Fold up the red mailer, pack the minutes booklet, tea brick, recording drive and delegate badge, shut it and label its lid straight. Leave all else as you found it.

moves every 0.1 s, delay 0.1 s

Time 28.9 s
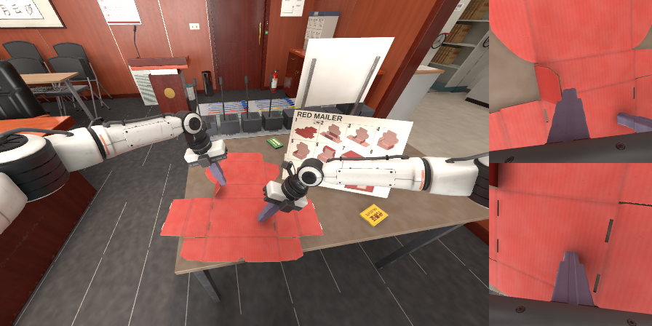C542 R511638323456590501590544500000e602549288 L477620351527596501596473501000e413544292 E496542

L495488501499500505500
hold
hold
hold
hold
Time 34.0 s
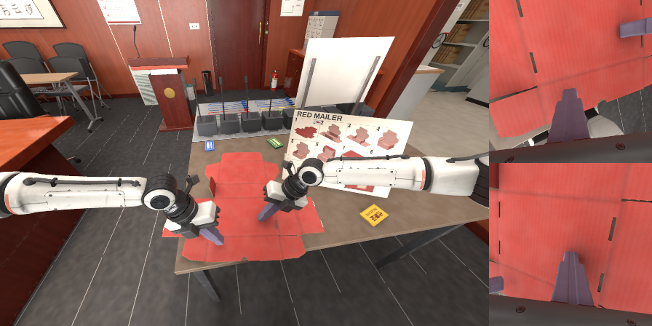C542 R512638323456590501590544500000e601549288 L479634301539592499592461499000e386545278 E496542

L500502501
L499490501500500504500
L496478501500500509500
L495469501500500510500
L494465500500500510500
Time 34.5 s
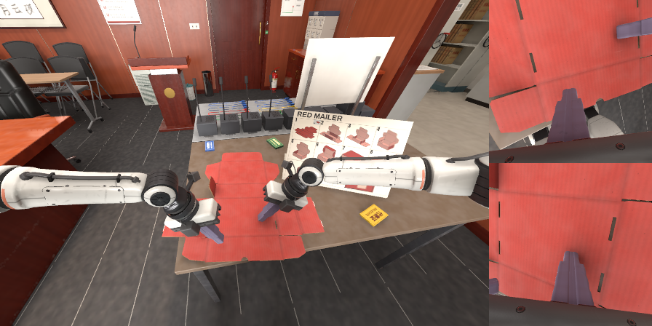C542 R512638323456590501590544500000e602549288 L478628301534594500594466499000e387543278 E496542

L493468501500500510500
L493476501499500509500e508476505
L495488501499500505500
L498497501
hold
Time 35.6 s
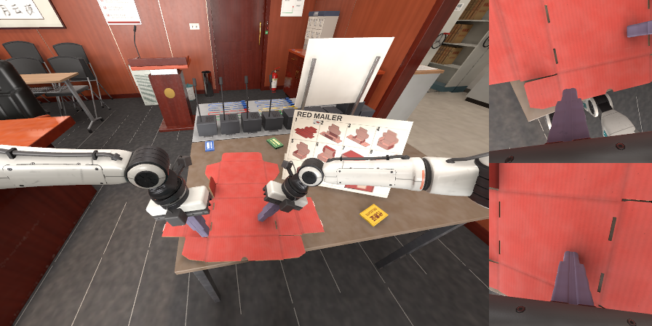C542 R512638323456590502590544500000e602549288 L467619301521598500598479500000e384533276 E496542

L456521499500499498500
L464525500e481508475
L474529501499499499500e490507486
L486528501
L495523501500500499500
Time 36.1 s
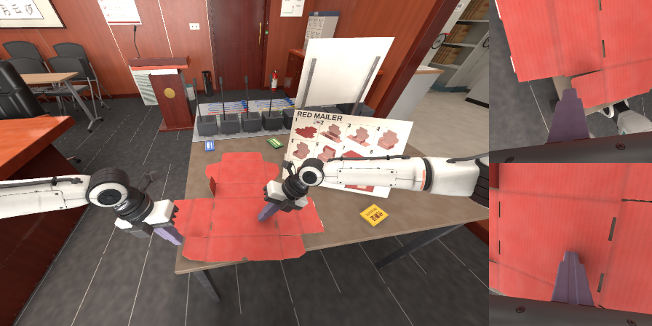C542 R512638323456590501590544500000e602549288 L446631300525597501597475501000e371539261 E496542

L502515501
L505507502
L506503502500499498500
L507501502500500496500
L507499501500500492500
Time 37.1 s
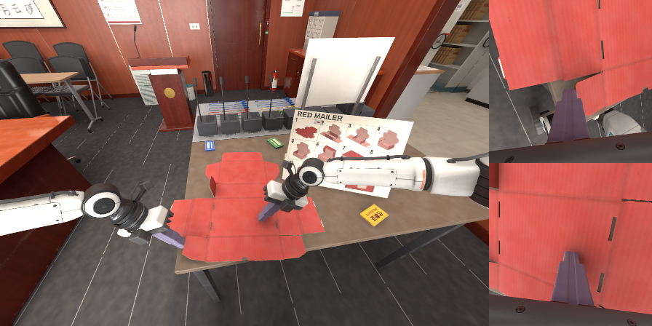C542 R512638323456590501590544500000e602549288 L450636300544590501590456501000e368545255 E496542

L524484502500500509500
L525484502500500512500
L527489502500500512500e531484539
L528496502499500511500
L528504502499500505500
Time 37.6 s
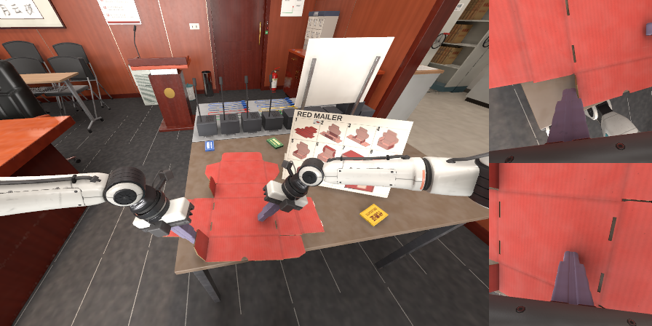C542 R512638323456590501590544500000e602549288 L462627301530595501595470501000e378538270 E496542

L528510502500500497500
L530510502500500492500
L533509502500500489500
L524512502500500489500
L511514501500500491500
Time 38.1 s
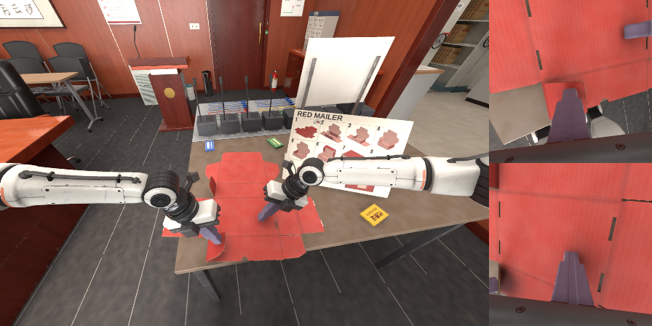C542 R512638323456590501590544500000e602549288 L479631301534594501594466502000e388543279 E496542

L503510501500500494500
L500502501500500499500
L498490502500500505500e506488506
L497479502500500509500e510477510
L495469501500500510500
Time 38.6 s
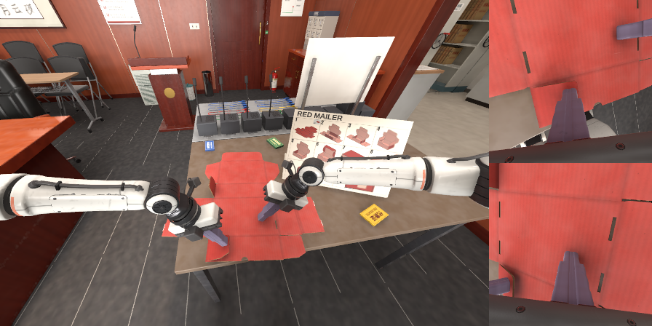C542 R512638323456590501590544500000e602549288 L482633301539592501592461501000e388545279 E496542

L494465500499500509500
L493469501499500509500
L493476501499500509500
L495488501
hold
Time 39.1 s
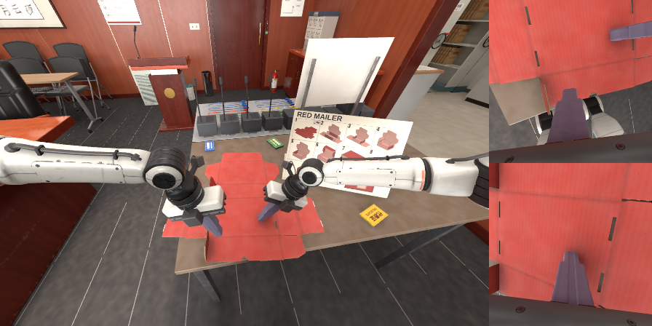C542 R512638323456590501590544500000e602549288 L478616301522598501598478502000e393532282 E496542

hold
L500501501
hold
hold
R501506502 L507504511500500498500
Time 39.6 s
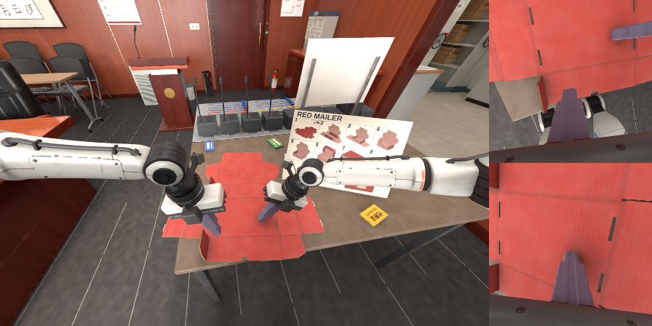C542 R512638323456590501590544500000e602549288 L478615301521598501598479502000e393531282 E496542

R505496506499499499500 L515507522500500495500
R515486511500499496500 L523510531500500492500e513511509
R526480513500499492500 L529511537501500490500
R537487508500499487500 L531512539501500490500
R545497505500500482500e503481499 L530514538501500490500
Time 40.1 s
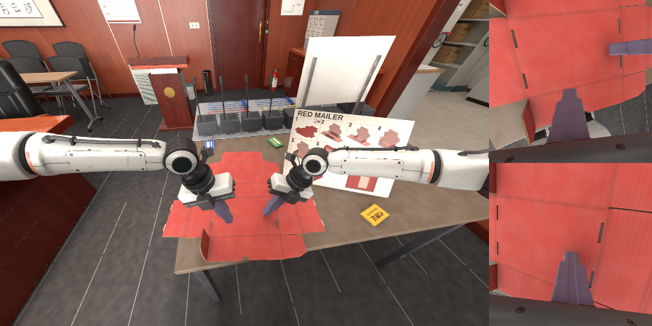C542 R518632326462592500592538501000e603545287 L488618313532595500595468502000e398536286 E496542

R547502507500500482500e497484502 L527522531501500491500
R543502514501500483500e496489504 L521529521501500494500
R539504523501500485500e492494506 L514531511501500497500
R533504532500500489500e486498510 L507530504
R522505538500500492500 L502525501
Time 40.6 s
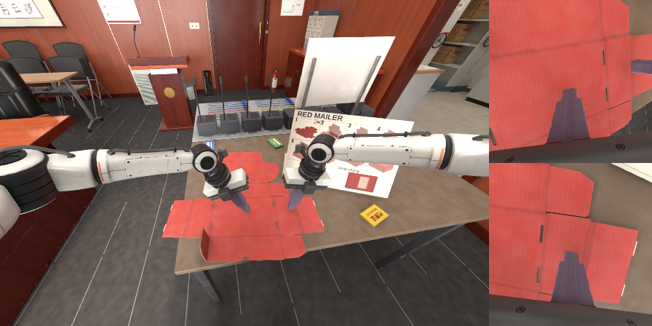C542 R542633332491600500600509501000e602539288 L501631327543590500590457501000e409550290 E496542

R511506541500500495500 L501519500
R502505535 L500514500
R498506527501500499500 L499516499
R497512516 L499516499
R497516507
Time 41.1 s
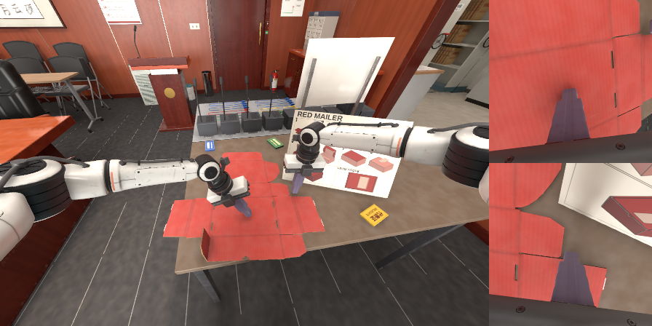C542 R549635352500600499600500501000e591543295 L502638328545590501590455501000e411554290 E496542

R497511502
R495503502
R493501501
R492501501500500501500
R491500501499499508500
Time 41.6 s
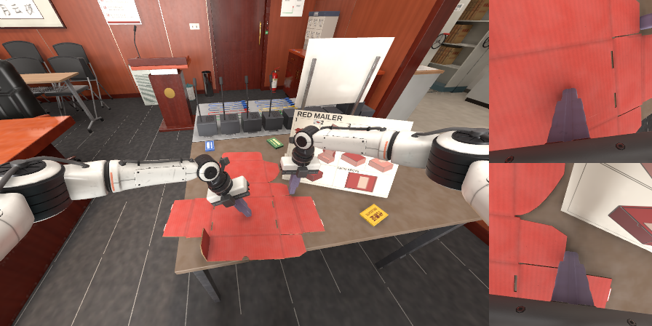C542 R547639353501600500600499501000e588545296 L502638328545589501589455501000e411554290 E496542

R491498501499499515500e517504492
R490497500499500521500e524507487
R489496500499500525500e525512485
R487495500500500525500
R483492500500499522500
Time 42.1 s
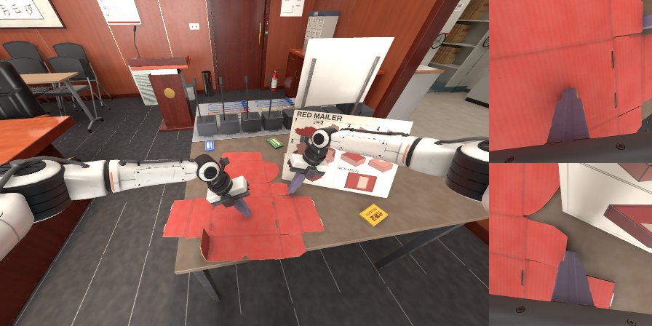C542 R546638353474597500597526501000e597548291 L501638328544590501590456501000e410554290 E496542

R488488501
R487484501500500500500
R480482501500501492500
R476484501499500488500
R474490501500500488500
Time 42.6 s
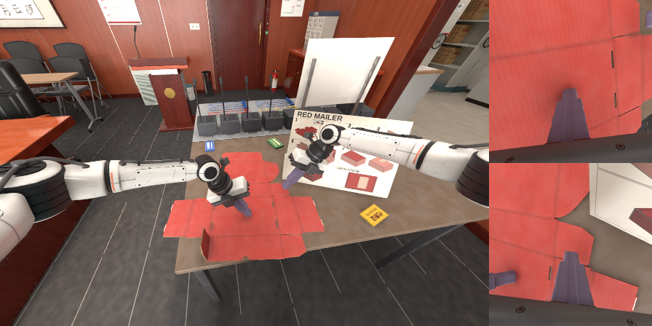C542 R537630353461592500592539501000e599548290 L502638328545589501589455501000e411554290 E496542

R473497501500500490500e472486515
R473505501
R473510501500500502500
R470512500500500508500
R468510501499500510500
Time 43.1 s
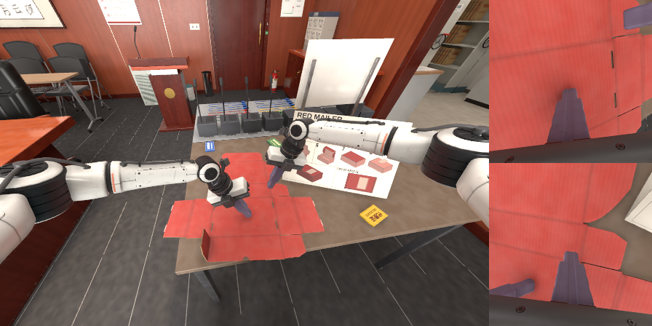C542 R522629353473596500596527501000e586545297 L502639328545589501589455501000e411555290 E496542

R476512501499500510500
R489515501500500509500
R497511502500500506500
R500503502500500502500
R501490501500500496500
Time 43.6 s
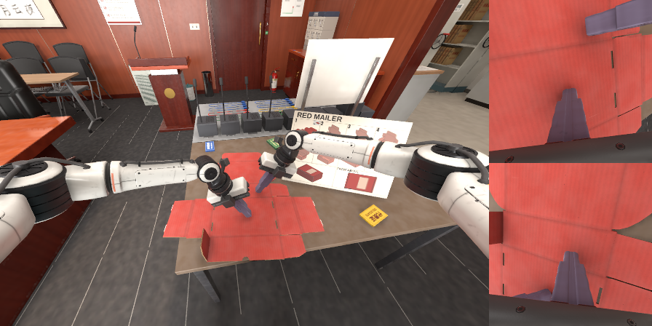C542 R511635353458591499591542501000e584553297 L502639328545590501590455501000e411555290 E496542

R504479501500500491500
R505469502500500490500e495470505
R506465501500500490500
R508469501500500490500
R508477502500500491500
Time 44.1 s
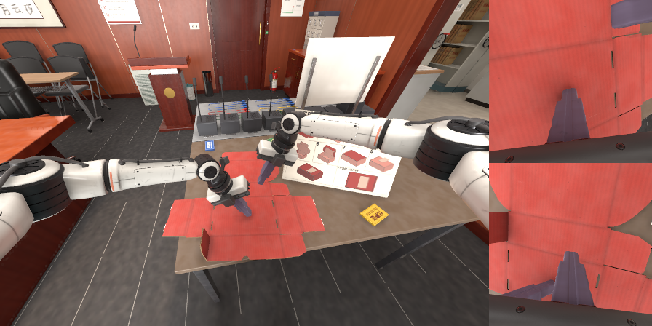C542 R513620352471596500596529501000e582540299 L502637328545589501589455501000e411554290 E496542

R505489502
hold
R500502501499500500500
hold
R502502502
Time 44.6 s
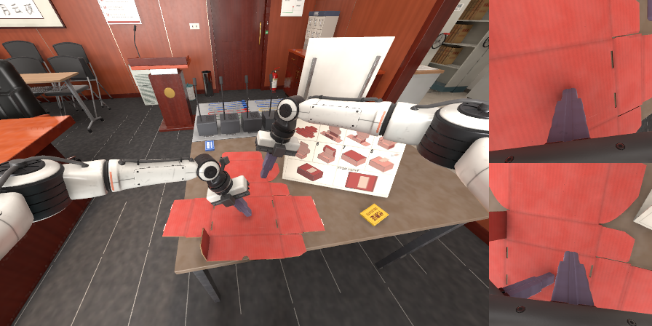C542 R515614353479598500598521501000e581536299 L502637328545589501589455501000e411554290 E496542

R510506502500500499500
R519511503500500497500
R531516503500500496500
R541520504500500494500e515503495
R544522504499499494500e514503494
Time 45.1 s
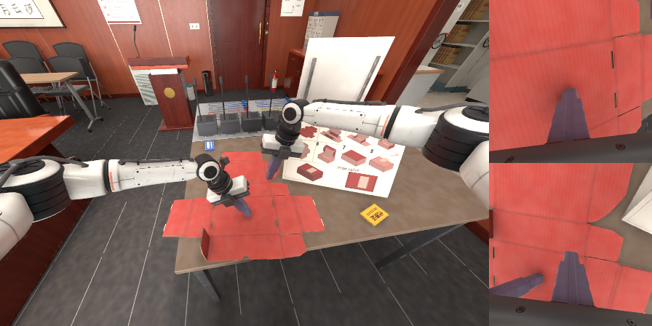C542 R524618353483599500599517501000e584537298 L502637328545589501589455501000e411554290 E496542

R543522504500499494500e513504494
R540525503500500493500e509507496
R534525504500500493500e504506498
R522524503500500494500e499508500
R511522502500500495500e494509503
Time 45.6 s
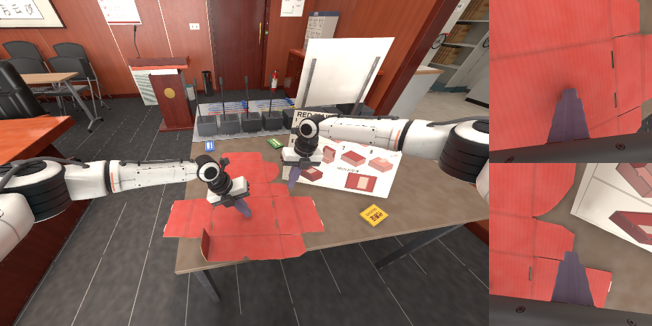C542 R546631354495600500600505502000e590541296 L502639328545589501589455501000e411554290 E496542

R503520501500500497500
R499517501
R496510501
R494504501
R492502501
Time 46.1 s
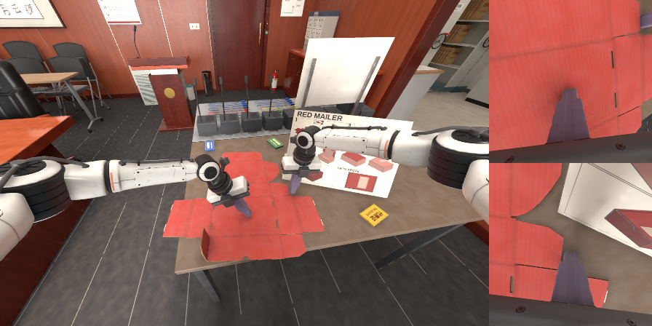C542 R548639354500600500600500502000e587544297 L502638328545590501590455501000e411554290 E496542

R492502501
hold
R493502501
hold
hold
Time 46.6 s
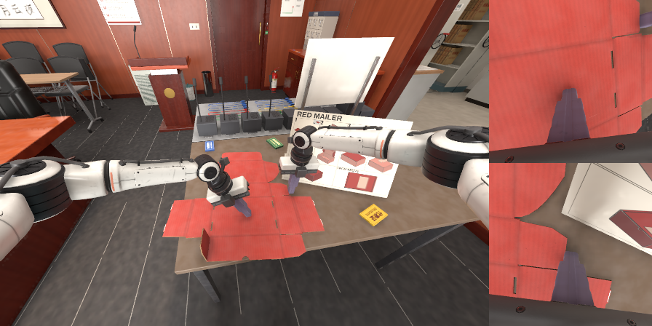C542 R547639354501600500600499502000e586545297 L501638328544590501590456501000e411554290 E496542

R492500501499500508500
R492499501499500516500
R490498501499499522500
R489496500499499525500
R487494500499500525500
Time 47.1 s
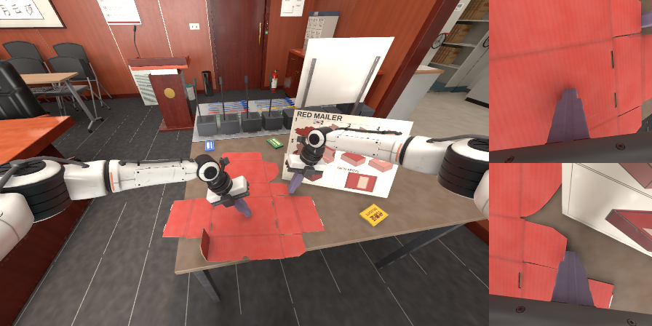C542 R546639354479598499598521502000e593547294 L501638328544590501590456501000e410554290 E496542

R484491500499500522500
R479486500e504500497
R474483499500499502500
R467482498500498494500
R466487496499498491500
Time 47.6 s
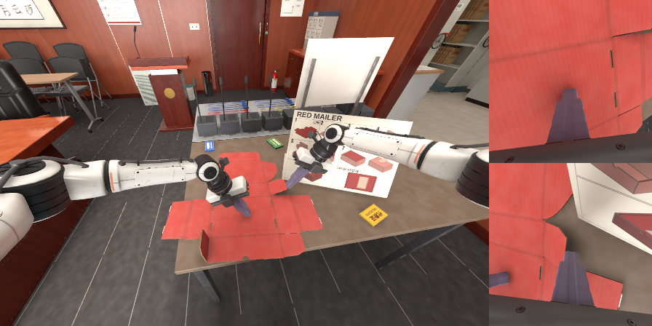C542 R541630355461592501592539501000e599549289 L501638328544590501590456501000e410554290 E496542

R508509501499500504500 L501502502500500500514
L501502502500500500505
hold
hold
L497505499
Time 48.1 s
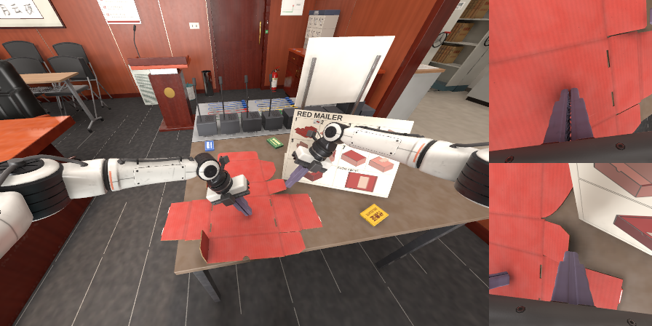C542 R542631355460592500591540501000e599549289 L501637328544590502590456501000e410553290 E496542

R502503502500499500500 L499505499
R505505505500496500500 L498507499
R505509505500495500500 L498509499
R504515504500497498500 L499512499
R501516502500499497500 L499513499
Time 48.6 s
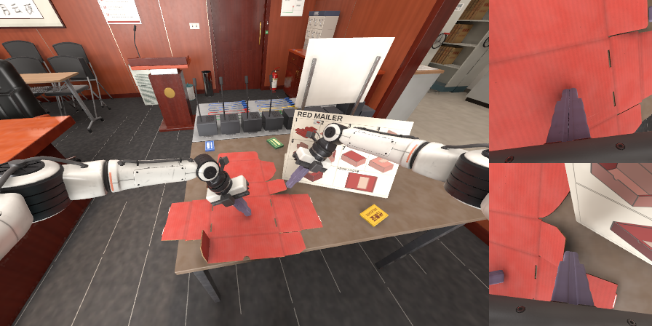C542 R544634356460592498591540506000e597551290 L501638328545589502589455501000e410554290 E496542

R494511500500500500500
R490504500499500503500
R490497501499500506500
R489492501500500505500
R485486499500500501500e501489501
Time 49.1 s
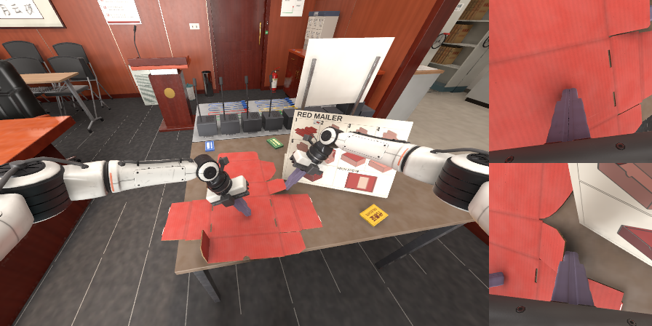C542 R540636356457590497590544506000e595554291 L501638328545589502589455501000e410554290 E496542

R482482499500500496500
R479483500500500490500
R476487499501500488500
R473493499501500488500
R472500499500500491500
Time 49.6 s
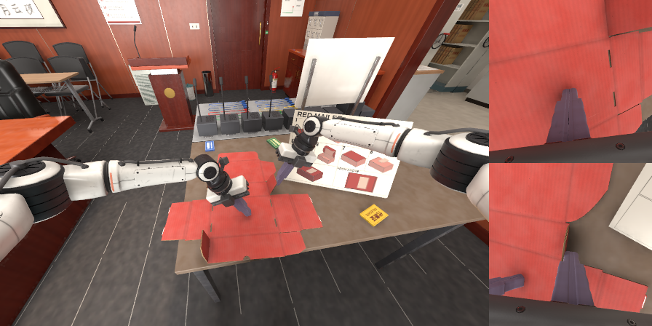C542 R529627355469595499595531506000e591546295 L501638328545589502589455501000e410554290 E496542

R472507499500500497500
R473511499500500504500
R469510498499500509500e491510502
R469510498499500511500e492512502
R479514499499500510500
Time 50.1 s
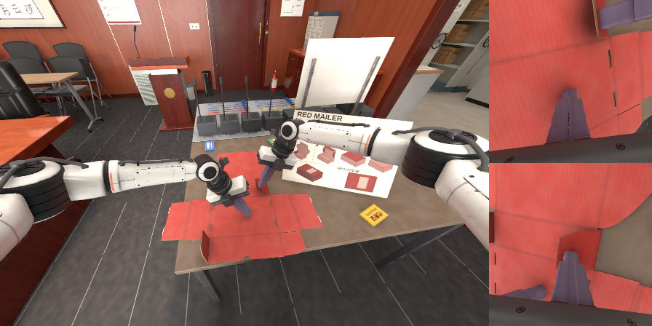C542 R512631354467594498594533506000e580547299 L501638328545589502590455501000e410554290 E496542

R492514501499500508500
R498508502
R501499501500500500500
R502487501500500494500
R504476501501500490500
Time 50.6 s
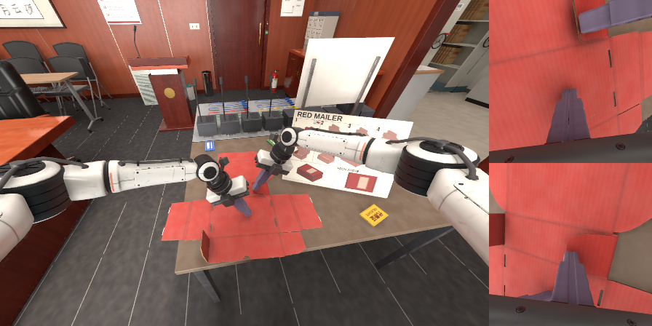C542 R509633354460592498591540506000e580552298 L501638328545589502589455501000e410554290 E496542

R505467502501500490500
R507466502500500491500
R507471502500500491500e493474502 Le503505500
R507480501500500492500
R504491501
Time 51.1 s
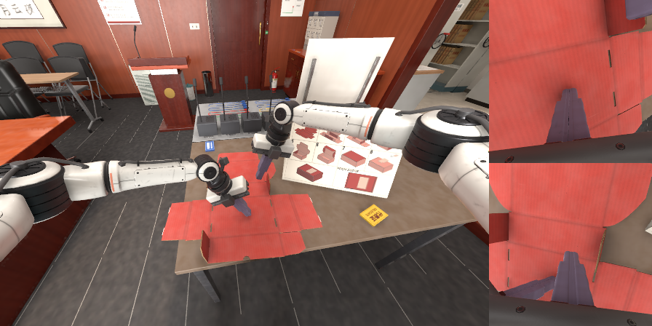C542 R512616354477597499597523506000e577539300 L501638328545589502589455501000e410555290 E496542

hold
L499512499499500501500
hold
hold
hold
hold
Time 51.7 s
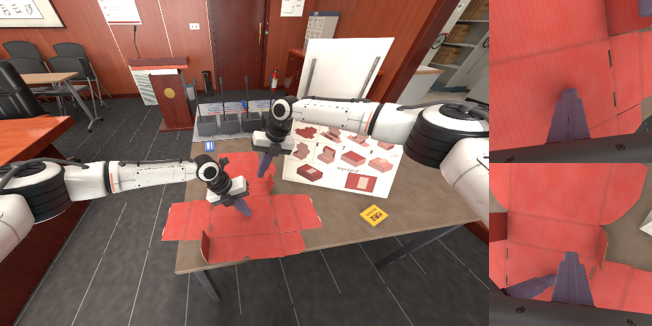C542 R512615354479598499598521506000e576537300 L501638328545589502589455501000e410555290 E496542

R500502502
hold
R500502502
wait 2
R507504493500500499500 L499513499
R516507483500500498500 L499514499
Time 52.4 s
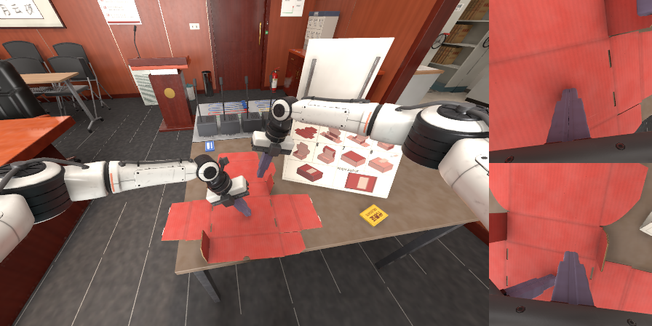C542 R513615354479598499598521506000e576537301 L501638328545589502589455501000e411555290 E496542

R525511474500500498500
R530514468500500498500
R532515465500500497500e537495483
R533514464499500497500e534495482
R534515466499500496500
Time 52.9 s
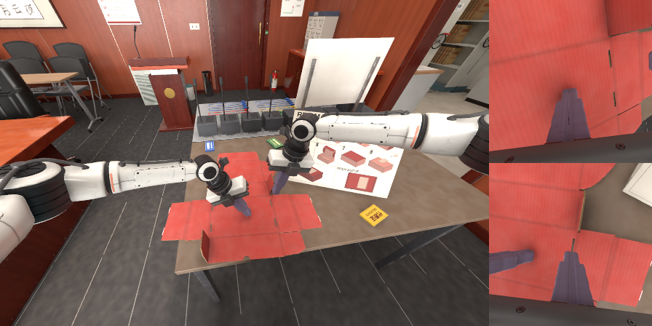C542 R527622337484599500599516507000e593535294 L501638328545589502589455501000e410555290 E496542

R535517468499500495500
R535518470499500494500
R534519471499500494500
R526518468500500494500
R516517464500500494500e511502490
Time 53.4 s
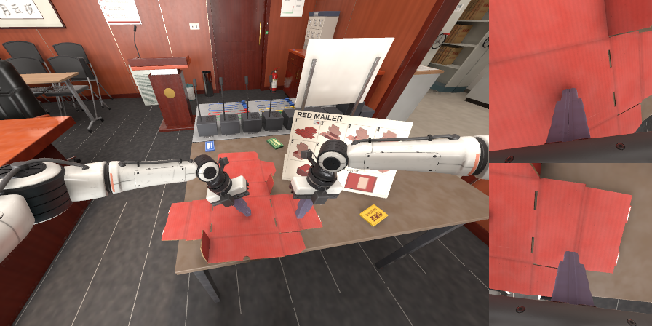C542 R546631319494600501600506506000e609536283 L501638328545589502589455501000e410555290 E496542

R508515468499500495500e506500495
R504512477499500497500e501500499
R502514489e498503502
R500516497e496506504
R496511500e495505505
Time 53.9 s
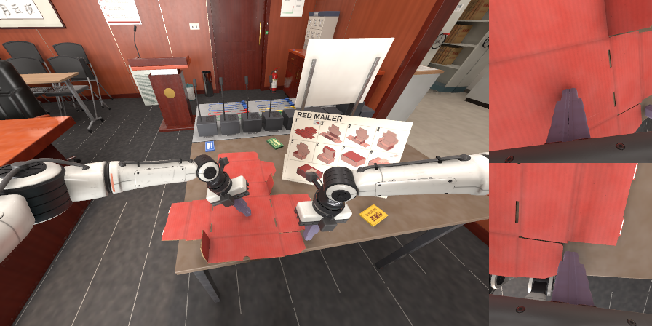C542 R549639306500600501600500506000e612537280 L501639328545589502589455501000e410555290 E496542

R494504501e494503505
R491502501e494503505
R489502501500500502500
R490501501499500508500
R489499501498499516500
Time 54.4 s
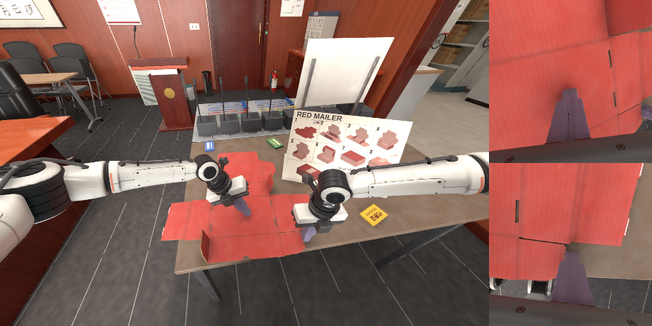C542 R547639305500600500600500506000e609538282 L501638329545589502589455501000e410555290 E496542

R490498501498499522500
R490497501499500525500
R490494501499500524500
R489490502499500521500
R488487503500500514500
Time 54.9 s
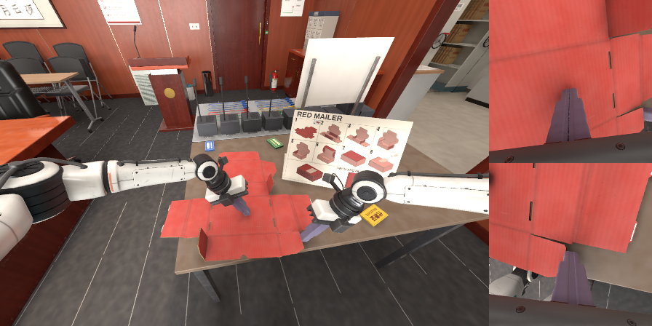C542 R545638305464593497593536506000e622542267 L500638329545590502590455501000e410554290 E496542

R490487503500500507500
R501494504501500501500
R512503504501500497500
R512510503501500495500
R506513502500500495500e495498509
